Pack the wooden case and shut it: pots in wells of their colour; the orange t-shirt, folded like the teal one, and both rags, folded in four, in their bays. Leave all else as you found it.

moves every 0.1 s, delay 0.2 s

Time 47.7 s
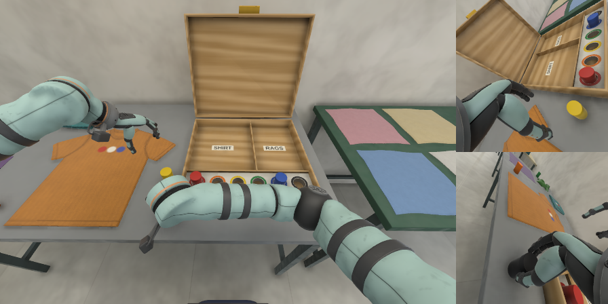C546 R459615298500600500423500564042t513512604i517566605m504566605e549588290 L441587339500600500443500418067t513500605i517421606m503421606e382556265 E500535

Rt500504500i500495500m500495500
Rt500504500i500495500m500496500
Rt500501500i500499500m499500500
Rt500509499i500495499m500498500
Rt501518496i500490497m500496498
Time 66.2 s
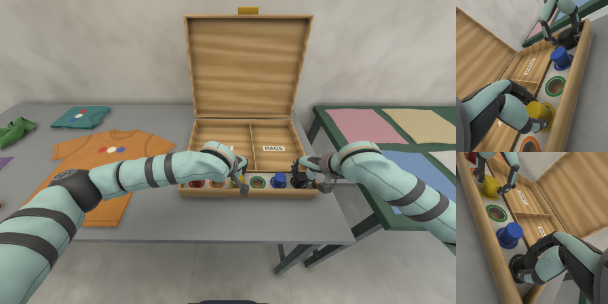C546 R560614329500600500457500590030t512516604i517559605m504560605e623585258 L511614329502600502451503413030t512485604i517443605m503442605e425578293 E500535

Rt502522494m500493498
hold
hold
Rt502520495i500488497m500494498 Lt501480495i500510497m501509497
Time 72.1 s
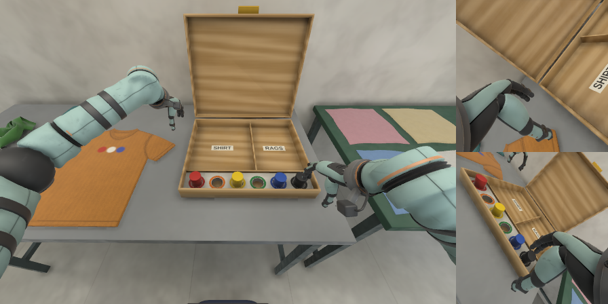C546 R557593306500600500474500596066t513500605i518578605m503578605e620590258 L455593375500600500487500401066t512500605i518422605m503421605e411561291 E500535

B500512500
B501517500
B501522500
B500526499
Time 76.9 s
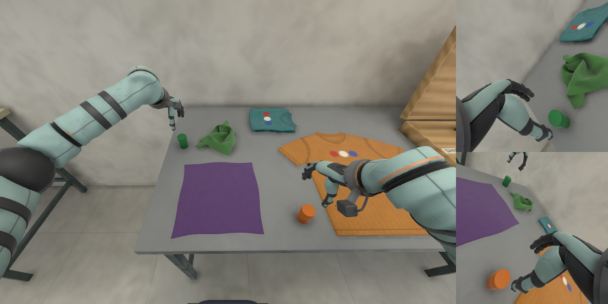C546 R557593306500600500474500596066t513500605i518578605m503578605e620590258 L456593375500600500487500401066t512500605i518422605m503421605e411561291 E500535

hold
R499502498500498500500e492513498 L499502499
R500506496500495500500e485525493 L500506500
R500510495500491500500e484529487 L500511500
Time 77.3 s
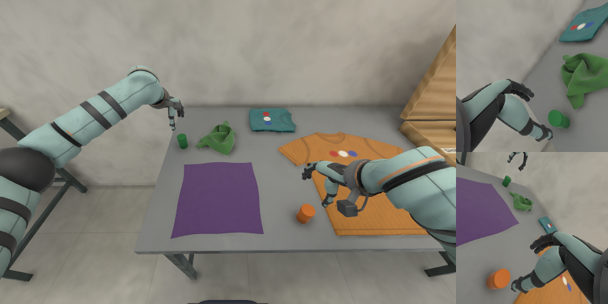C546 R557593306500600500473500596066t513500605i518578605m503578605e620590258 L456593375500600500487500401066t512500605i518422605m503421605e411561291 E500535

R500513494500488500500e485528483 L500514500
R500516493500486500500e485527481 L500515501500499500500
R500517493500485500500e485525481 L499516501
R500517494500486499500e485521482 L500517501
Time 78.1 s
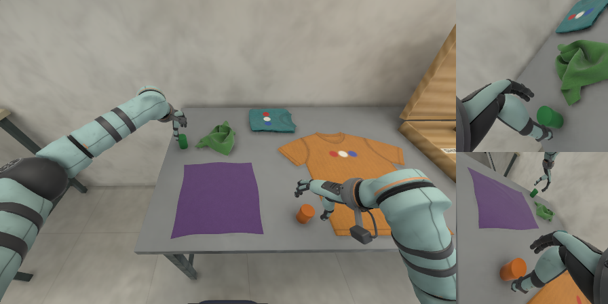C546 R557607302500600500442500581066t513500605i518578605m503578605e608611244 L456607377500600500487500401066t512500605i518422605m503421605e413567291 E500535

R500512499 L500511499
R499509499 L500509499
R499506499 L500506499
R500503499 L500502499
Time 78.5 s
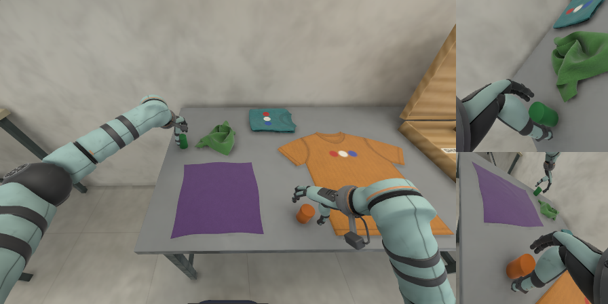C546 R557614302500600499442500581066t513500605i518578605m503578605e603616238 L456614377500600500487500401066t512500605i518422605m503421605e413570291 E500535

hold
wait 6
Rt500504500i500495500m500495500 L499498498t500496500i500505500m500505500
hold
Rt500504500i500495500m500495500 L500498499t500496500m500505500
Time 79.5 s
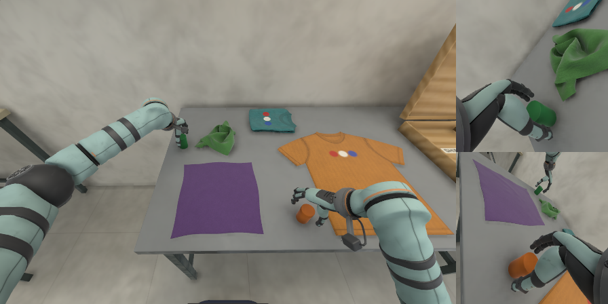C546 R557615302500600500442500581066t513500605i518578605m503578605e602617236 L456615377500600500487500401066t512500605i518422605m503421605e414571291 E500535

Rt500504500i500495500m500495500 Lt500496500i500505500m500505500
Rt500504500i500495500m500495500 Lt500496500i500505500m500505500
Rt500504500i500495500m500495500 Lt500496500i500505500m500505500
Rt500504500i500495500m500495500 Lt500496500i500505500m500505500
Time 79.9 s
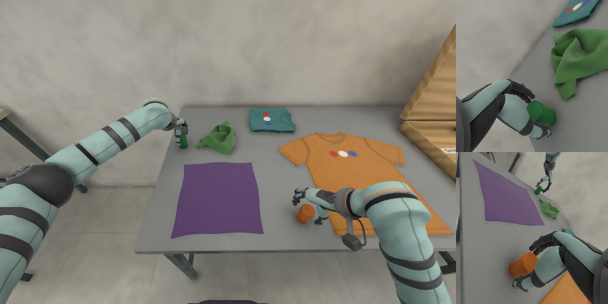C546 R557615302500600500442500581056t513504605i518573605m503573605e602617236 L456615377500600500487500401057t513496605i518427605m504427605e414571291 E500535

Rt500504500i500495500m500495500 Lt500496500i500505500m500505500
Rt500504500i500495500m500495500 Lt500496500i500505500m500505500
Rt500504500i500495500m500495500 Lt500496500i500505500m500505500
Rt500504500i500495500m500495500 Lt500496500i500505500m500505500
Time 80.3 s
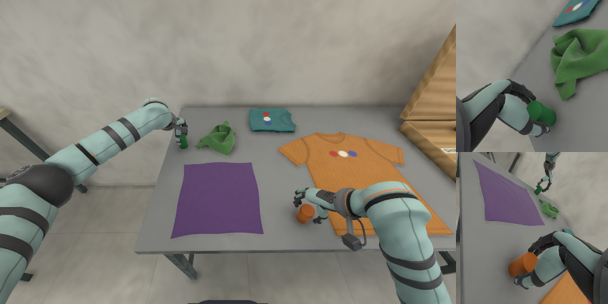C546 R557615302500600500442500581046t513508605i518566605m503567605e602617236 L456615377500600500487500401046t513492605i518434605m504433605e414571291 E500535

Rt500504500i500495500m500495500 Lt500496500i500505500m500505500
Rt500505500i500495500m500495500 Lt500495500i500505500m500505500
Rt500505500i500495500m500495500 Lt500495500i500505500m500505500
Rt500501500i500499500m500499500 Lt500498500i500501500m500501500
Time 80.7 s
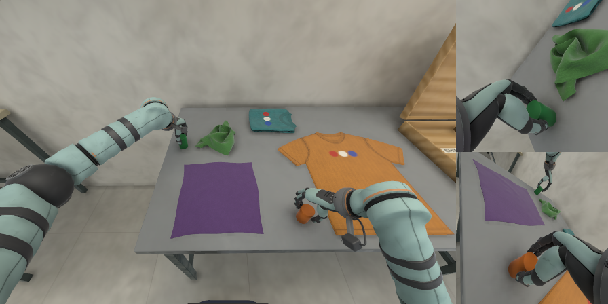C546 R557615302500600500442500581035t513513605i518561605m503561605e602617236 L456615377500600500487500401036t513487605i518440605m504439605e414571290 E500535

Rt500509499i500495499m500498499 Lt501490499i500505499m500502499
Rt501518496i500491497m500495498 Lt501482496i500510497m500505498
Rt502524494i499487496m501493497 Lt502477494i499514496m500507497
Rt502522494
Rt502523494i499485496m501491497 Lt502477494i499516495m500510497
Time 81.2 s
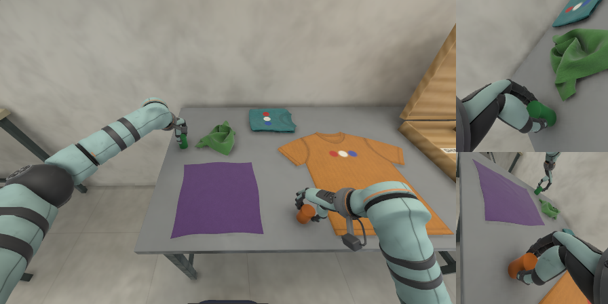C546 R557615302500600500442500581031t513515605i518558605m503559605e602617236 L455615377500600500487500401031t513485605i518442605m503441605e414571291 E500535

Lt501478494
hold
hold
hold
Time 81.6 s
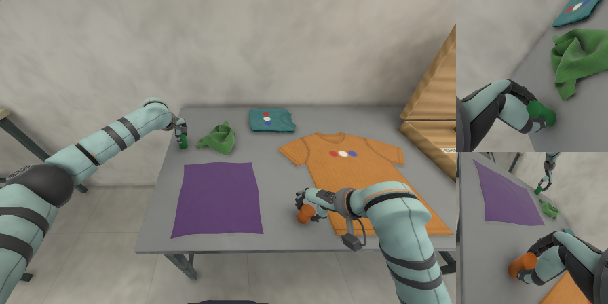C546 R557615302500600500442500581030t513516604i518558605m504559605e602617236 L456615377500600500487500401030t513484604i518443605m503442605e414571290 E500535

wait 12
R500494499 L500493499
R500489499 L500488499
R499484499e507492513 L499484498
R499480499e509490516 L500481498
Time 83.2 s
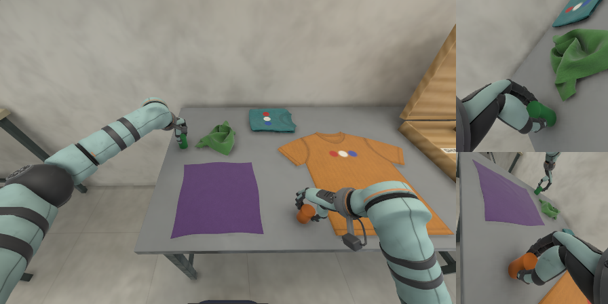C546 R557615301500600500442500581030t513516605i518558605m504559605e603617237 L456615377500600500487500401030t513485604i518443605m503442605e414571291 E500535

R499478499 L500478497
R499478500 L500477496
R495480503500499500500 L500480491500501500500
R491483506 L501483484500502500500
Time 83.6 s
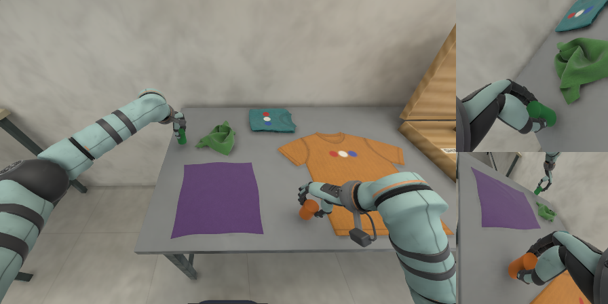C546 R557607302500600500442500581030t513516605i518558605m504559605e608612243 L455607377500600500487500401030t513485604i518443605m503442605e412567291 E500535

R487486509501499500500 L502487476500505499500
R482489512501498500500e490495526 L502490468500507499500
R479492514500497500500e484498527 L502492463499508500500
R478493516500497500500 L503493461499509500500
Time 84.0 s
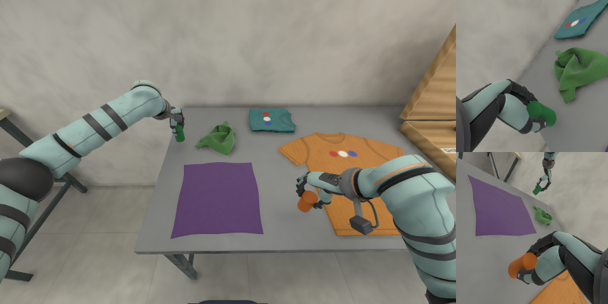C546 R554601304500600500441500581030t513516605i518558605m504559605e611605253 L456600372500600501485500401030t513485604i518443605m503442605e407565288 E500535

R478494516501497500500 L503494461499509500500
R479494515501497500500 L503495461499508500500t500477494m501509497
R480494514 L503494463499508499500
R482494513500498501500e481500517 L503494466499508499500
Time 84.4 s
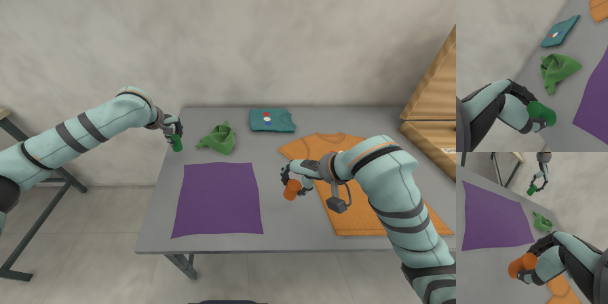C546 R545598311501600500438501578030t513516605i518558605m504559605e604603264 L458598356500600501473501404030t513485604i518443605m503442605e397564281 E500535

R485495510 L502496472499506500500
R489496507501499500500 L502497480500504500500
R495497503 L502497489
L501498495
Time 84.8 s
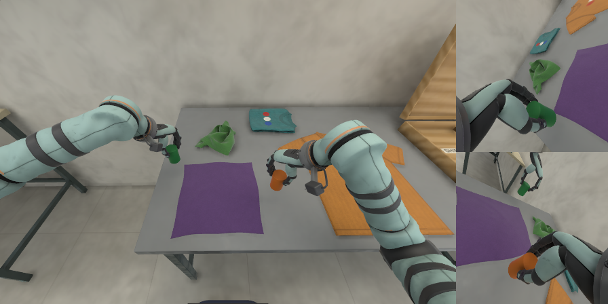C546 R536596318500600500435500576030t513516605i518558605m504559605e597601272 L459596340500600500461500408030t511485604i518443605m503442605e390562275 E500535

L501498498499500500500
hold
hold
hold
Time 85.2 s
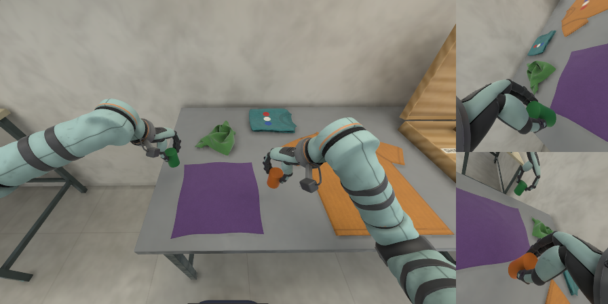C546 R535596319501600500434500575030t513516605i518558605m504559605e596601273 L459596337500600500459500409030t511485604i518443605m503442605e389562274 E500535

Re515487502
Re531471504 Lt503477494
Re534462504
Re532459503
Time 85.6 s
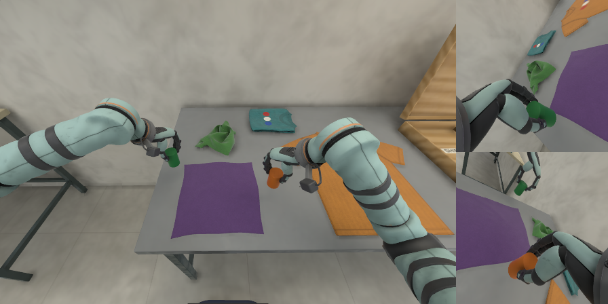C546 R535596319501600500434500575030t513516605i518558605m504559605e599599273 L460595337500600500459500409030t511485604i518443605m503442605e389562274 E500535

Re528456503
R500498499e523455503
Re517461501
hold
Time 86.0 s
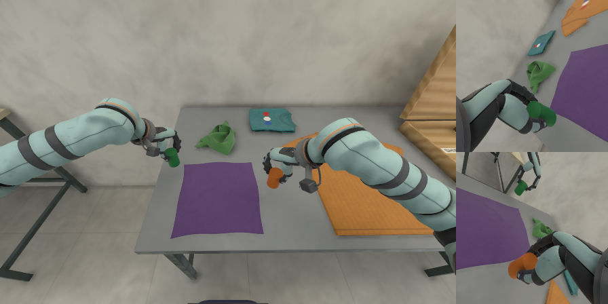C546 R534596318501600501434500575030t513516605i518558605m504559605e613580275 L460595337500600500459500409030t512485604i518443605m503442605e389562274 E500535

R501498499
L500499499
hold
hold
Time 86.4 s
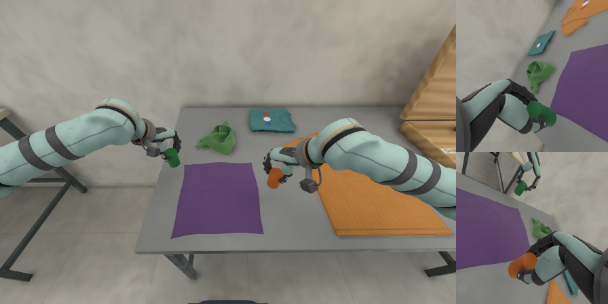C546 R535596319500600501434500575030t513516605i518558605m504559605e617571276 L460596337500600500460500409030t512485604i518443605m503442605e389562274 E500535

B500499500
B500495500
B500491500
B500486500
B499481500
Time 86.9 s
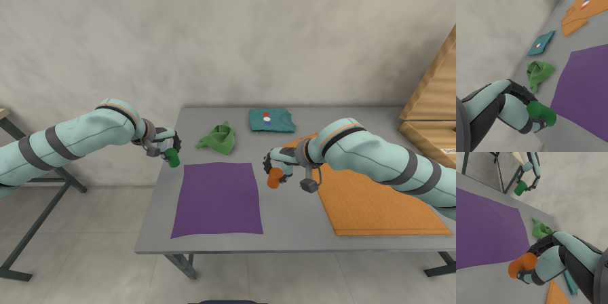C546 R535596319501600500434500575030t513516605i518558605m504559605e618571275 L460596337501600500459500409030t512485604i518443605m503442605e390562274 E500535

B499476500
B499472500
B499468501
B499464501
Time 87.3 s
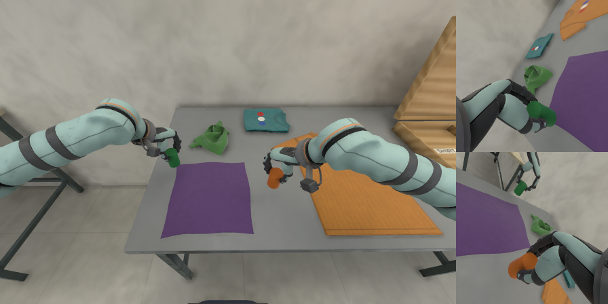C546 R535596319501600500434500575030t513516605i518558605m504559605e618571275 L460596337501600500459500409030t512485604i518443605m503442605e390562274 E500535

B499460500
B499456500
B499453500
B499449500
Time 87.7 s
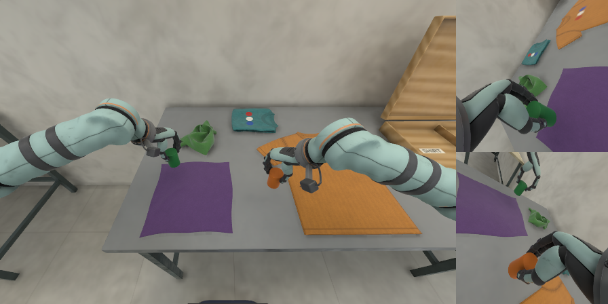C546 R535596319501600500434500575030t513516605i518558605m504559605e618571275 L460596337501600500459500409030t512485604i518443605m503442605e390562274 E500535

B499445501
B498443501
B498440500
B498437500
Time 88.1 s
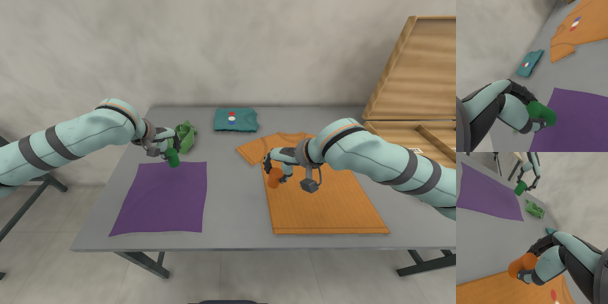C546 R535596319501600500434500575030t513516605i518558605m504559605e617571275 L460596337501600500459500409030t512485604i518443605m503442605e389562274 E500535

B498435501
B498433501
B499431500
B499430500
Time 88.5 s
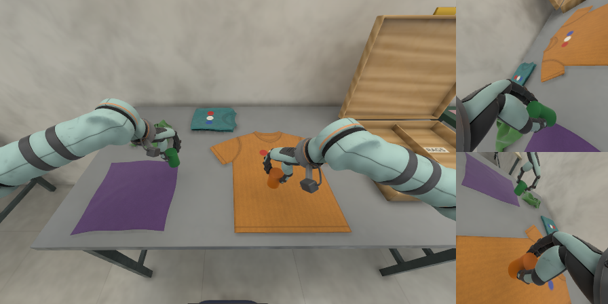C546 R535596319501600501434500575030t513516605i518558605m504559605e621571275 L460596337501600500459500409030t512485604i518443605m503442605e393562274 E500535

B498428501
B498427501
B498427500
B498427500
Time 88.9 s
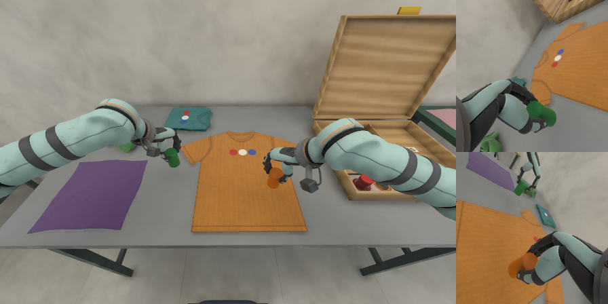C546 R535596319500600500434500575030t513516605i518558605m504559605e617571275 L460596337500600500460500409030t512485604i518443605m503442605e389562274 E500535

Rm500492498 B498427501
B498427501
B498428501
B498429500
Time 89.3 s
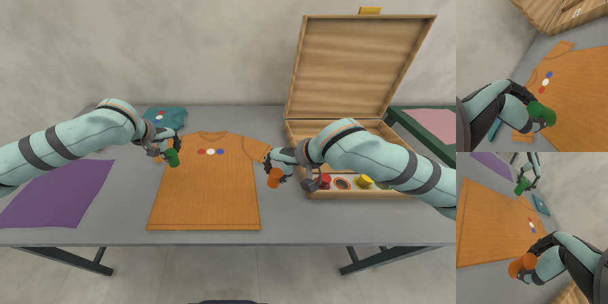C546 R535596319500600501434500575030t513516605i518558605m504559605e617571276 L459596337500600500460500409030t512485604i518443605m503442605e389562274 E500535

B498430500
B498431501
B498433501
B498435500
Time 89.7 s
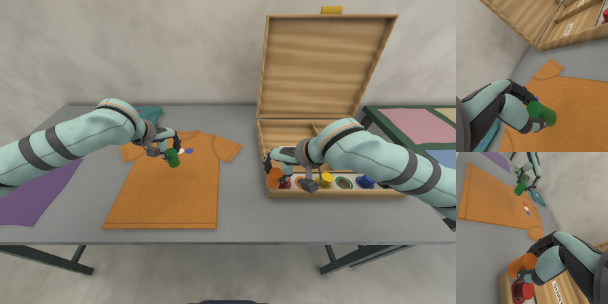C546 R535596319500600500434500575030t513516605i518558605m503559605e621571275 L459596337500600500460500409030t512485604i518443605m503442605e393562274 E500535

B499437500
B499440501
B498443501
B498446500
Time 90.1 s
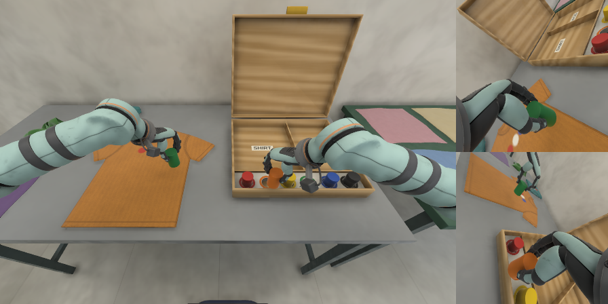C546 R535596319500600501434500575030t513516605i518558605m503559605e620571276 L459596337500600500460500409030t512485604i518443605m503442605e392562274 E500535

B499449500
B499452500
B499456500
B499461501
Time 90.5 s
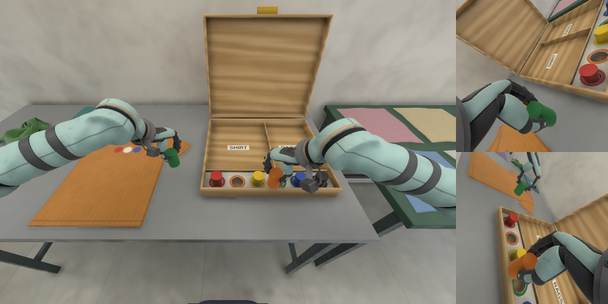C546 R535596319500600501434500575030t513516605i518558605m503559605e617571276 L459596337500600500460500409030t512485604i518443605m503442605e389562274 E500535

B499465501
B499468500
B499472500
B499477500
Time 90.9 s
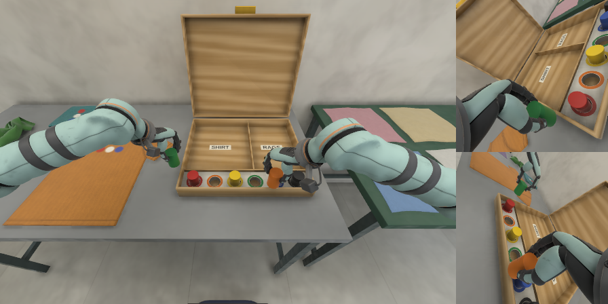C546 R534596319500600500434500575030t513516605i518558605m503559605e616571275 L459596337500600500460500409030t512485604i518443605m503442605e388562274 E500535

B500482500
B500486500
B500491500
B500496500
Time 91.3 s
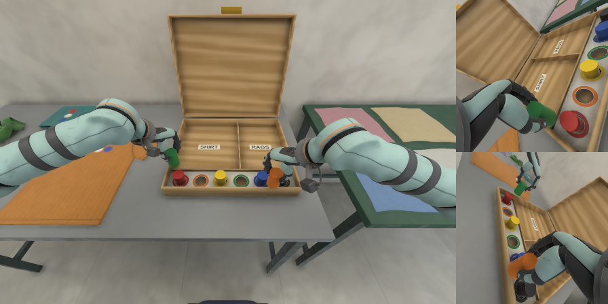C546 R534596319500600501434500575030t513516605i518558605m503559605e617571276 L459596337500600500460500409030t512485604i518443605m503442605e389562274 E500535

hold
hold
hold
hold
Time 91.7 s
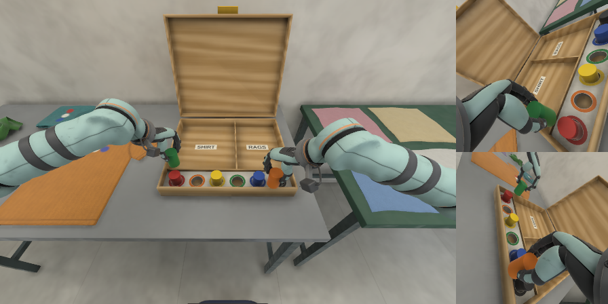C546 R534596319500600500434500575030t513516605i518558605m503559605e617571275 L459596337500600500460500409030t512485604i518443605m503442605e389562274 E500535

Lt503477494m501510496
hold
hold
L501498499
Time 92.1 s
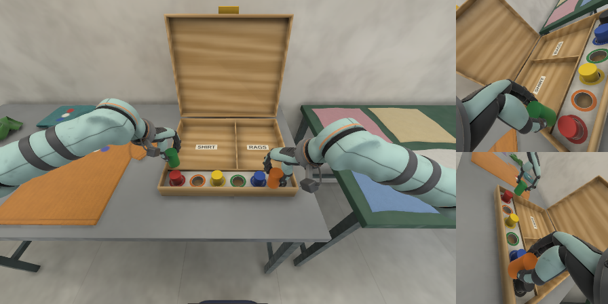C546 R535596319500600500434500575030t513516605i518558605m503559605e617571275 L459596337500600500460500409030t513485604i518443605m504442605e389562274 E500535

R503498499 L507498498
R506498499 L515498496500501500500
R510499499 L524498495
R513499499 L531498494501502500500
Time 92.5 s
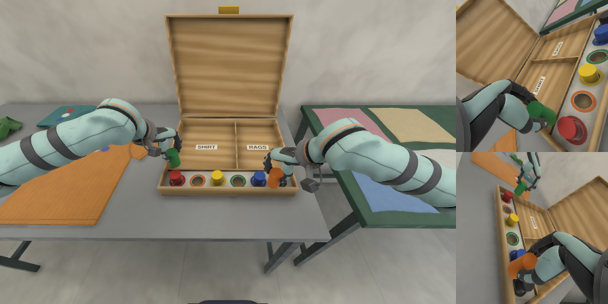C546 R535596319500600500434500575030t513516605i518558605m503559605e618571275 L461596337500600500460500409030t514485604i518443605m504442605e390562275 E500535

R515498499 L536498493501503500500
R516498499 L539498492501503500500
R516499499 L540498492
R516498500 L540498492500502499500
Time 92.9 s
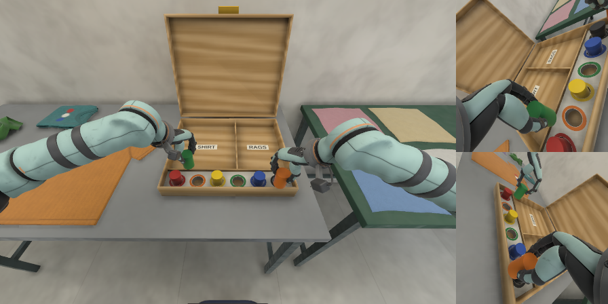C546 R540596319500600501434500575030t513516605i518558605m503559605e621569271 L474596335500600500457500410030t514485604i518443605m504442605e397564282 E500535

R516498500 L539498492500503499500
R516499499 L539498492501503500500
R516499499 L539498492501503500500
R515498499 L537499493501502499500
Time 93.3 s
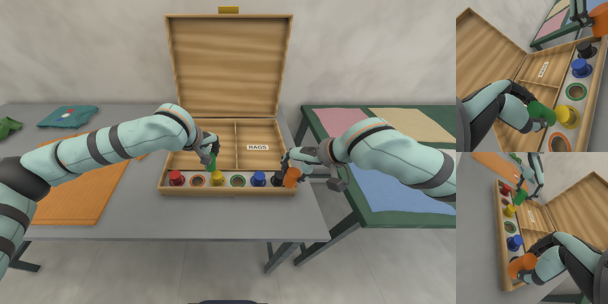C546 R547596319500600501434500575030t513516605i518558605m503559605e625567265 L491596333501600501453501411030t514485604i518443605m504442605e410565290 E500535

R512498499 L530501494501502499500
R508498499 L522503495
R504498499 L512507496
R501498499 L504510497
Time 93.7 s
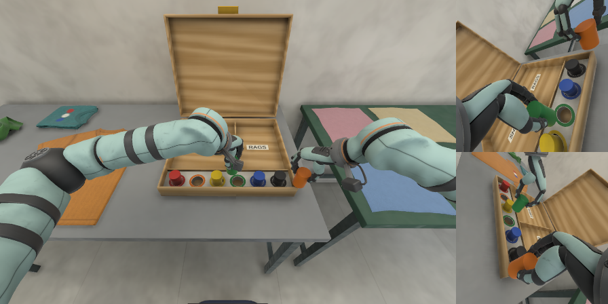C546 R554596319500600501434500575030t513516605i518558605m503559605e629565260 L507596330501600502450502413030t514485604i518443605m504442605e423565296 E500535

L500510499
R499498499 L499509499
L499507499
L499504499
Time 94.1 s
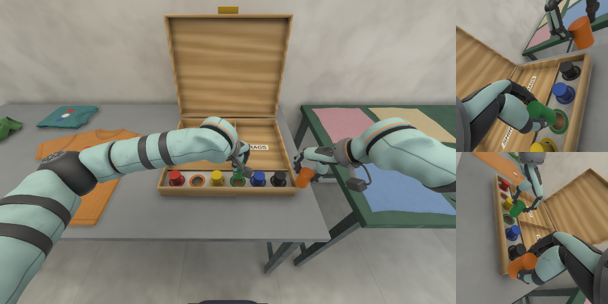C546 R556596319500600500434500575030t513516605i518558605m503559605e629565259 L511601330501600502450502413030t514485604i518443605m504442605e426568296 E500535

L499501499
Lt500477494m500509497
hold
hold
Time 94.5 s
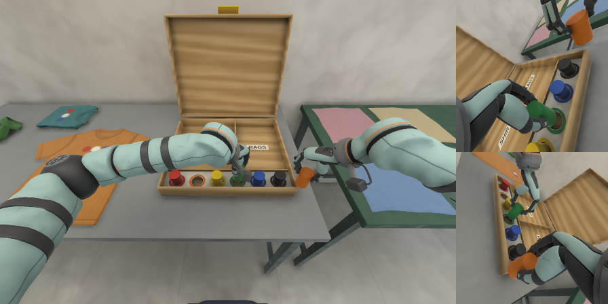C546 R556596319500600500434500575030t513516605i518558605m503559605e629565259 L511603330501600502450502413030t514485604i518443605m504442605e426570295 E500535

hold
hold
L498499499
hold
hold
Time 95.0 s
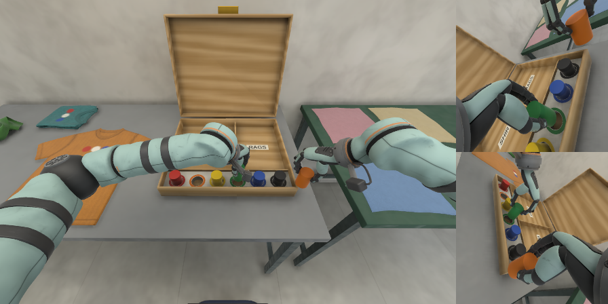C546 R556596319500600500434500575030t513516605i518558605m503559605e629565259 L511603330501600502450502413030t513485604i518443605m504442605e426570295 E500535

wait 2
L499499499
L499501499
L500502498
L500502498
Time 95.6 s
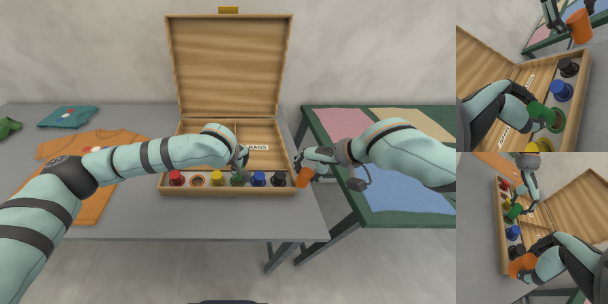C546 R556596319500600500434500575030t513516605i518558605m503559605e629565259 L511604330501600502450502413030t513485604i518443605m504442605e426570295 E500535

L499503499
L499503499
L499503499
L499503499
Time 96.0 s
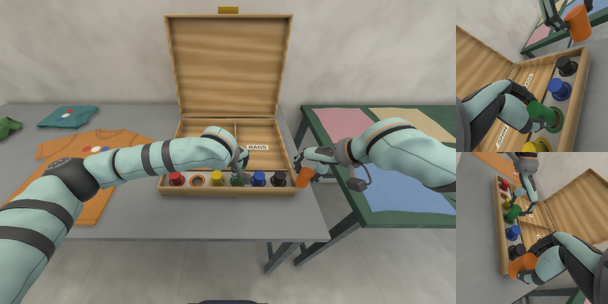C546 R556596319500600500434500575030t513516605i518558605m503559605e629565259 L511606330501600502450502413030t513485604i518443605m504442605e426571295 E500535

L499502498
L499502498
L499502499
L499502499
